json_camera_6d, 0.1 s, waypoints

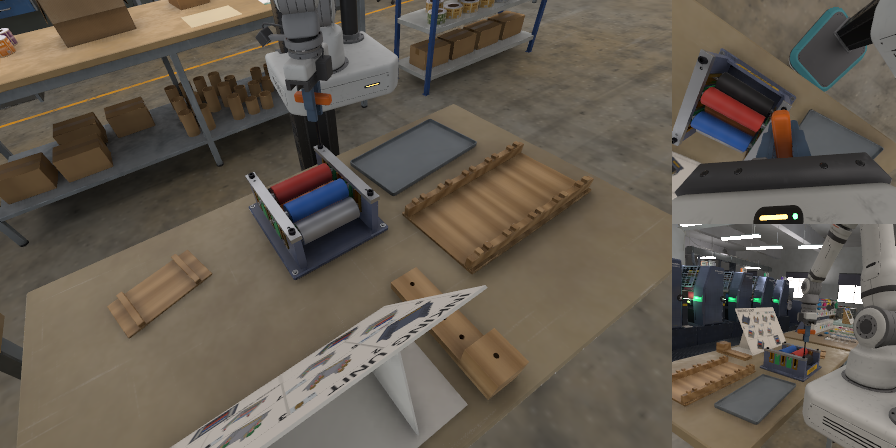R -45 -238 718, 9 67 74, 35 -71 61, 17. Base. Camera 552, -9 -68 -73
{"arm": {"position": [-0.045, -0.238, 0.718], "rotation": [-0.933, -0.199, 0.300, 0.348, -0.715, 0.607], "gripper": 0.017}, "base": [0.000, 0.000, 0.000]}

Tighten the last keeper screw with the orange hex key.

{"arm": {"position": [-0.045, -0.237, 0.718], "rotation": [-0.929, -0.204, 0.307, 0.356, -0.715, 0.601], "gripper": 0.000}, "base": [0.000, 0.000, 0.000]}
